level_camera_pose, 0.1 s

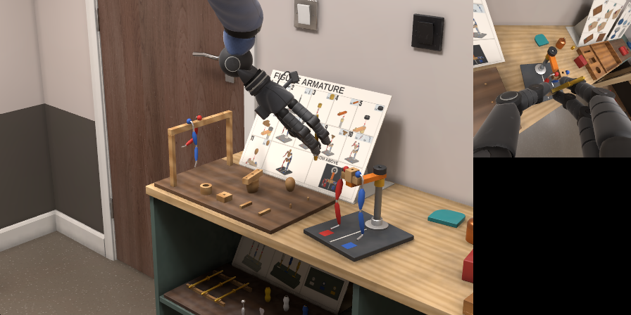R 175 592 1661, 69 71 -13, 21 -37 -90, 9, tips 0 -14 177, 15 23 178, -15 12 179. Base. Camera 825, 0 35 94, 100 1 0
R544648665569571487521463410009t500500500i500500500m500500500 B500500500

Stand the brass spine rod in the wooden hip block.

R551645660569571485519462409000t500506498i500499500m500488495
